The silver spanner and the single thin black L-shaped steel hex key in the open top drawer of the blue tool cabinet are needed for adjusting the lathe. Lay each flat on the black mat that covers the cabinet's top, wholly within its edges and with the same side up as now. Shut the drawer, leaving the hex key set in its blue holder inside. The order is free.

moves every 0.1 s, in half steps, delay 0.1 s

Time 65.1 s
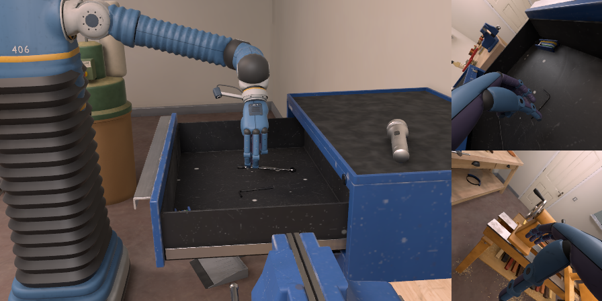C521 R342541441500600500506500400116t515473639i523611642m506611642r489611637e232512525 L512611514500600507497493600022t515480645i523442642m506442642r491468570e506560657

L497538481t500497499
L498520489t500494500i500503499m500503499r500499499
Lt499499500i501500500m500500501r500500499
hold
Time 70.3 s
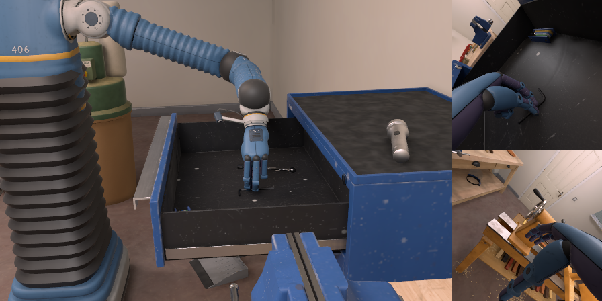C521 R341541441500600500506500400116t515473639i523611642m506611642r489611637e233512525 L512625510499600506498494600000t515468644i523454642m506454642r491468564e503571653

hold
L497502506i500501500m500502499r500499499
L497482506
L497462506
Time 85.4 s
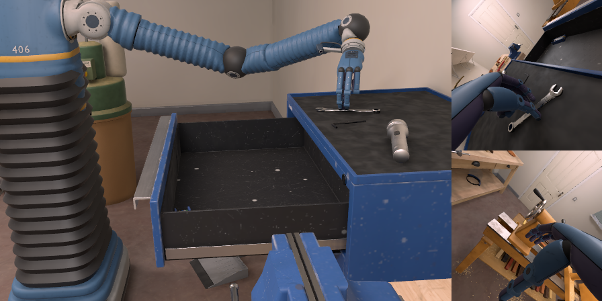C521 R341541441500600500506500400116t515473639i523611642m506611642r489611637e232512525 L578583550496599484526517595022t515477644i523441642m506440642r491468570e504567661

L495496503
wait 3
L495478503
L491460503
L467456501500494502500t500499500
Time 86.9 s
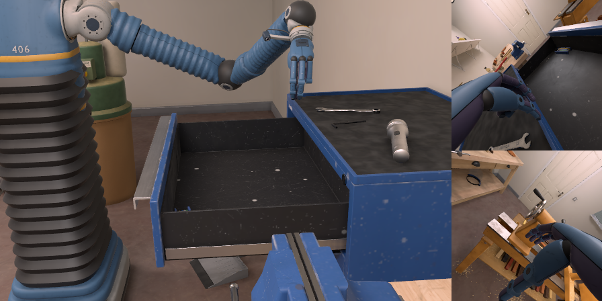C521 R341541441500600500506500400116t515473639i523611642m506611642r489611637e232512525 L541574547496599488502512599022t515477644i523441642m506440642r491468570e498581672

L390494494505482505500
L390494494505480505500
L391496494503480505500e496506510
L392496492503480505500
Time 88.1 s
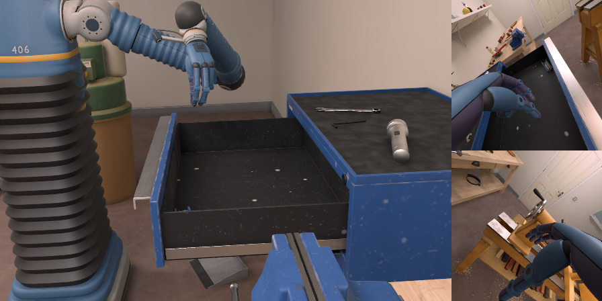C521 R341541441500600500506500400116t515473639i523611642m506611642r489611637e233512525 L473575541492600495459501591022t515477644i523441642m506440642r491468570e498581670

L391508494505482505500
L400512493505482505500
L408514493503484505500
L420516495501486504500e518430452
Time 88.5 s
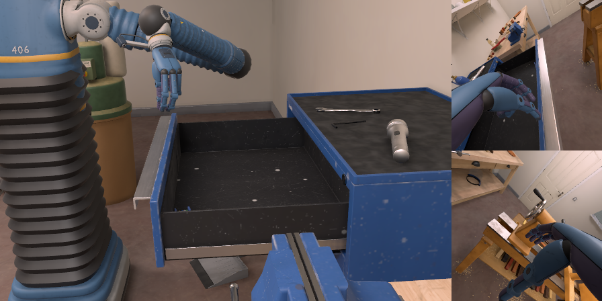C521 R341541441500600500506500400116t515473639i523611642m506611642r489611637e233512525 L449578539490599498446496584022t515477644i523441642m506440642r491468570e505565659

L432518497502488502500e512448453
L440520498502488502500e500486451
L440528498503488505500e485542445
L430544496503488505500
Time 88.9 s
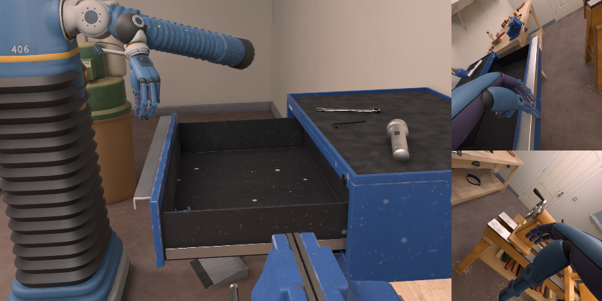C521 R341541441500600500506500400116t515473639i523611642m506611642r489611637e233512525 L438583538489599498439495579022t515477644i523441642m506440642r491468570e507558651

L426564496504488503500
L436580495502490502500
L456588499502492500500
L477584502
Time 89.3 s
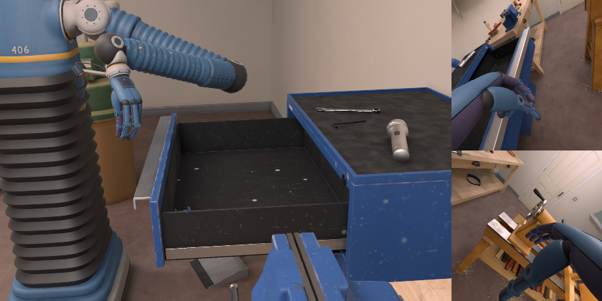C521 R342541441500600500506500400116t515473639i523611642m506611642r489611637e233512525 L424598537486599499433491574022t515477644i523441642m506440642r491468570e499576640

L500564502
L530534503
L554508505
L558496506
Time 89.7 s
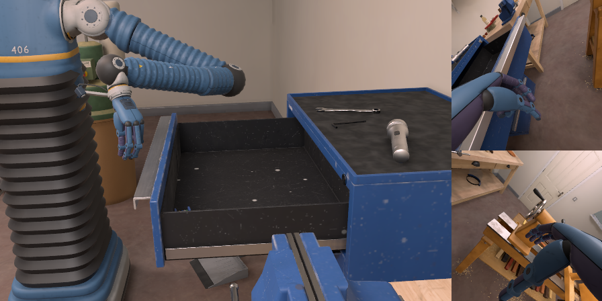C521 R341541441500600500506500400116t515473639i523611642m506611642r489611637e233512525 L428610537487599500432491573022t515477644i523441642m506440642r491468570e500577646

L558494504e523454544
L572496504e526436551
L590496505
R500496502 L586496504
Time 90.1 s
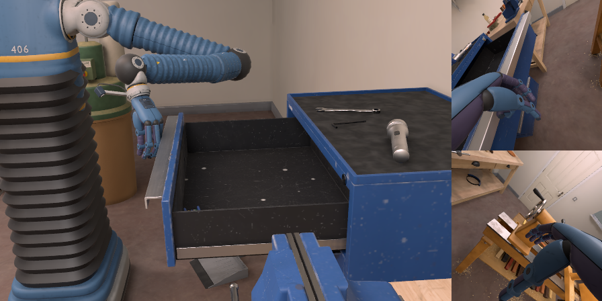C521 R341541441500600500506500400116t515473639i523611642m506611642r489611637e233512525 L443610538488599500432492573022t515477644i523441642m506440642r491469570e506562657

L570494504r500499502e520426538
L560494504e504488539
L570494504e488550551
L592496507e480570561
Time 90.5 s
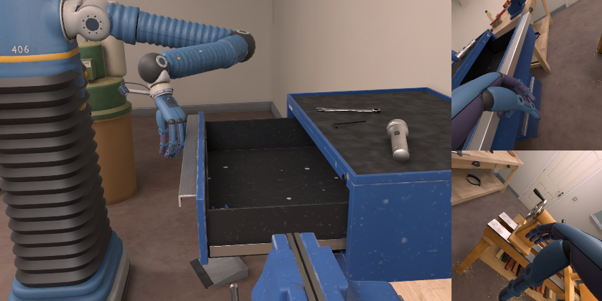C521 R341541441500600500506500400116t515473639i523611642m506611642r489611637e233512525 L457609538487599499432492573022t515477644i523441642m506440642r491469570e507557666

L606496508e480558558
L610496508e482542548
L609496506e484536538
L607496506e487526530
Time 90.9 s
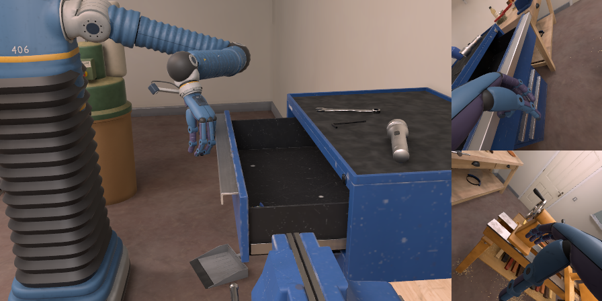C521 R342541441500600500506500400116t515473639i523611642m506611642r489611637e233512525 L479609539487599499432492573022t515477644i523441642m506440642r491469571e503567677

L606496508e490518525
L606496508e493512519
L608496508e496506512
L608496508e497506508
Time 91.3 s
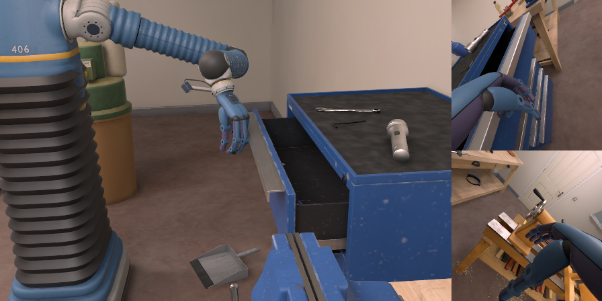C521 R341541441500600500506500400116t515473639i523611642m506611642r489611637e233512525 L502609541487599499432492573022t515477644i523441642m506440642r491469571e501570682

L598496506e500502502
L582496506e500498498
L560496506e503496496
L540496505
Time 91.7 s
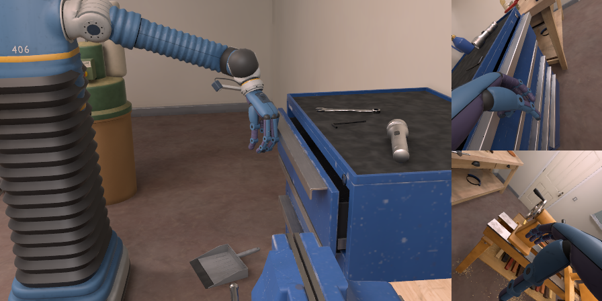C521 R342541441500600500506500400116t515473639i523611642m506611642r489611637e233512525 L519609542487599499432491573022t515477644i523441642m506440642r491468571e501570682

L522496504
hold
hold
R497496504 Lr500500499
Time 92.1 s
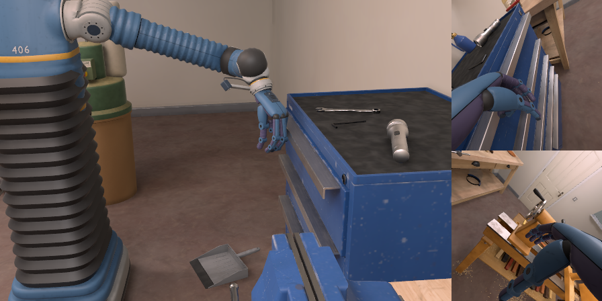C521 R341541441500600500506500400116t515473639i523611642m506611642r489611637e233512525 L522609542487599499432491573022t515477644i523441642m506440642r491468571e501570682

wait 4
L498496500
hold
hold
hold
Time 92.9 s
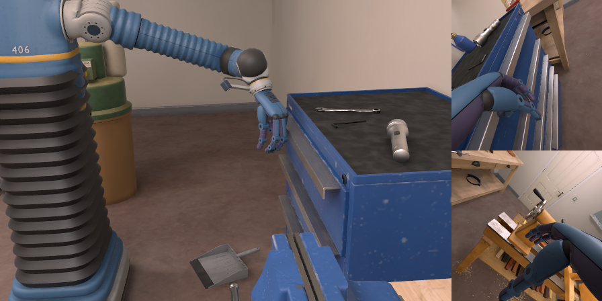C521 R341541441500600500506500400116t515473639i523611642m506611642r489611637e232512525 L522609541487599499432491573022t515477644i523441642m506440642r491468571e501570682

L502494502
L504494503
L506496503
L508496503
L510496504r500501500
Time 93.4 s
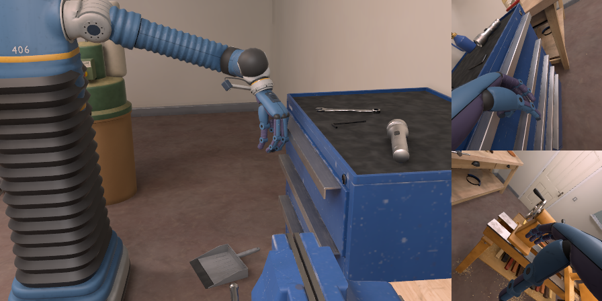C521 R341541441500600500506500400116t515473639i523611642m506611642r489611637e232512525 L524609542487599499432491573022t515477644i523441642m506440642r491468570e501570682

L508496503
L508496501
L510496502
L498496502500500500500r500499501
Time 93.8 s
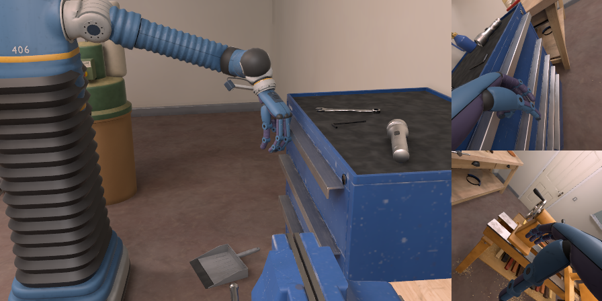C521 R341541441500600500506500400116t515473639i523611642m506611642r489611637e232512525 L525609541487599499432492573022t515477644i523441642m506440642r491470569e501570682

hold
Lr500499502
Lr500499501
L499496504
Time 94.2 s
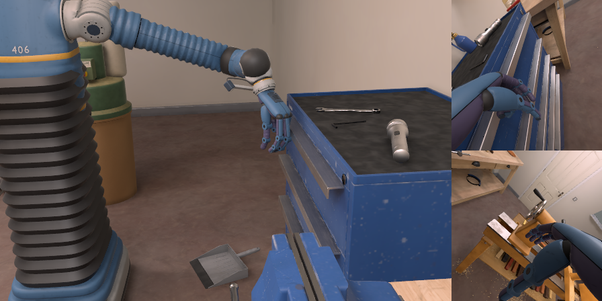C521 R342541441500600500506500400116t515473639i523611642m506611642r489611637e233512525 L525609541488599499432492573022t515477644i523441642m506440642r491469570e501570682

hold
hold
L489494502
L469494501t500501500i500499500m500499500
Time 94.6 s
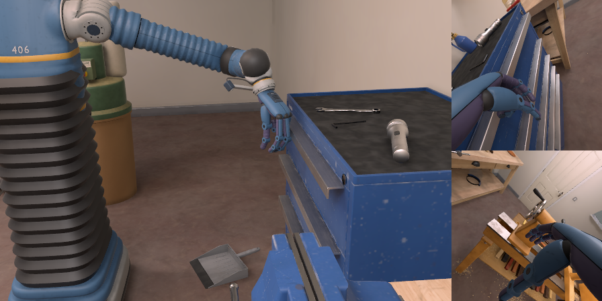C521 R341541441500600500506500400116t515473639i523611642m506611642r489611637e233512525 L525609542488599500432492573022t515477644i523441642m506440642r491469571e501570682

L441490500500500502500t500504500i500495500m500496500
L417484498t500508500i500492501m500492501
L409476497t500511500i500490501m500490501e505490493
L411470497t500512499i500489500m500489500e508484489
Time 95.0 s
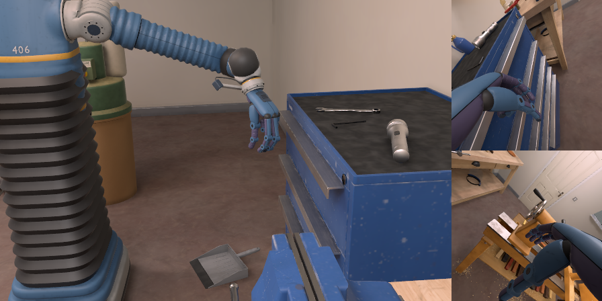C521 R342541441500600500506500400116t515473639i523611642m506611642r489611637e232512525 L514608541487599499432491573030t515481644i523436642m506436642r491468571e501571682

L427472500t500512499i500489500m500489500e506488487
L449478500t500511499i500489500m500489500e506490489
L471484501t500511498i500489500m500489500e506490491
Lt500511498i500489500m500489500
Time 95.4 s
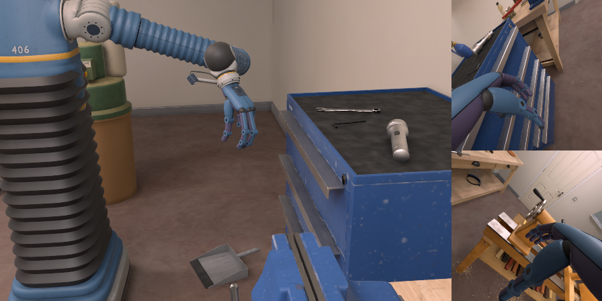C521 R341541441500600500506500400116t515473639i523611642m506611642r489611637e233512525 L499603540487599499432492573062t515497643i523421643m506420642r491468571e502569680

Lt500511498i500489500m500489500
Lt500511502i500489500m500489500
Lt501506501i500489500m500489500
Lt500512499i500489500m500489500
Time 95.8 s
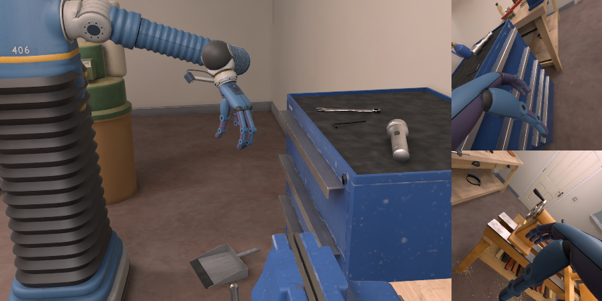C521 R341541441500600500506500400116t515473639i523611642m506611642r489611637e233512525 L498603540487599500432491573088t515509644i524406643m507406642r491468571e502569680

Lt500513497i500489500m500489500
Lt500514496i500489500m500490500
Li500492500m500492500
Lt500505498
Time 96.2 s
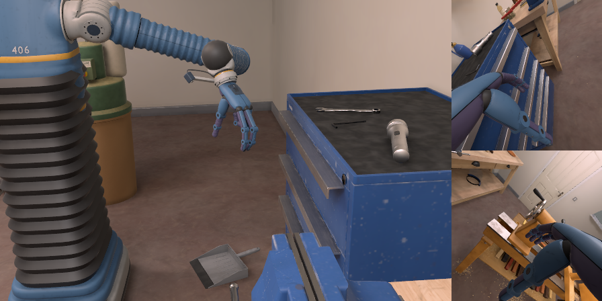C521 R341541441500600500506500400116t515473639i523611642m506611642r489611637e233512525 L498603540487599500432491573116t515524640i524392643m507392643r491468571e502569680

Lt500502499
hold
hold
hold
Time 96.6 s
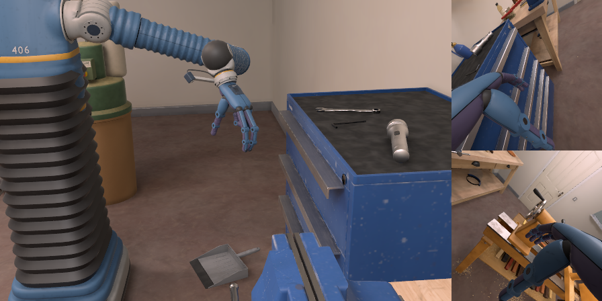C521 R341541441500600500506500400116t515473639i523611642m506611642r489611637e233512525 L498603540487599500432491573116t515527639i524389643m507389643r491468571e502569680

hold
hold
hold
hold
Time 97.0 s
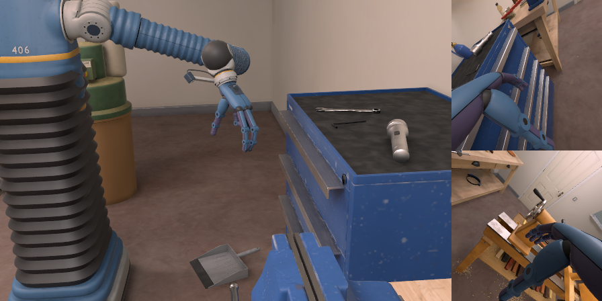C521 R341541441500600500506500400116t515473639i523611642m506611642r489611637e233512525 L498603540487599500432491573116t515527639i524389643m507389643r491468571e502569680

hold
hold
hold
hold
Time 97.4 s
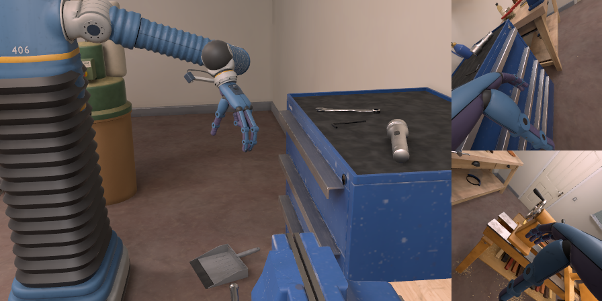C521 R341541441500600500506500400116t515473639i523611642m506611642r489611637e233512525 L498603540487599500432491573116t515527639i524389643m507389643r491468571e502569680

done
